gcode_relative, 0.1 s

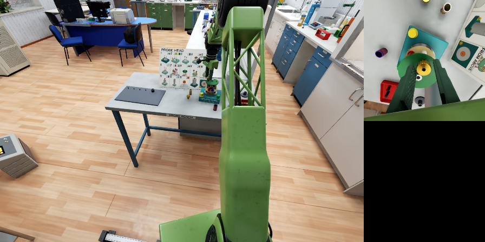R 932 -221 157, 0 0 -100, 98 19 0, 33. Base. Camera 20 176 679, 71 -16 -69, -22 -97 0

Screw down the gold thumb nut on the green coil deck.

G91 G1 X0.0 Y0.0 Z0.0 A0.0 B0.0 C0.3 S17.4
